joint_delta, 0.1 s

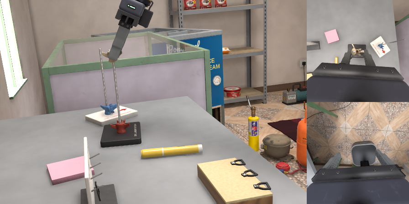R joints -44 49 -9 84 -11 60 44, 438 81 132, 0 0 -100, 0 -100 0, 110. L joints 27 46 5 40 -44 67 -128, 599 608 197, 15 43 -89, 94 -34 0, 38. Torso joints 511. Camera -180 788 294, 92 -30 -26, -34 -94 -8

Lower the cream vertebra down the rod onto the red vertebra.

L506508494530495466520490
